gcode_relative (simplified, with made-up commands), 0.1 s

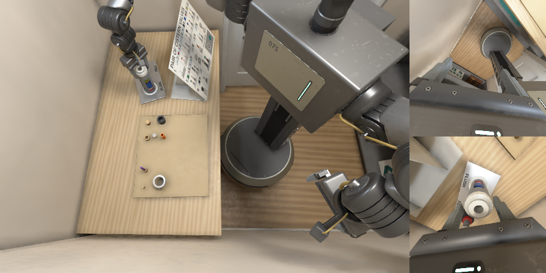R 406 -534 180, 0 0 -100, 97 24 0, 68. L 304 317 471, -11 0 -99, -23 -97 3, 110. Base. Camera 530 178 1045, -17 -29 -94, -79 62 -5

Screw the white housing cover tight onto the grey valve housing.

T1 G91 G1 X-0.1 Y-0.3 Z0.2 A0.0 B0.1 C12.7 S67.6
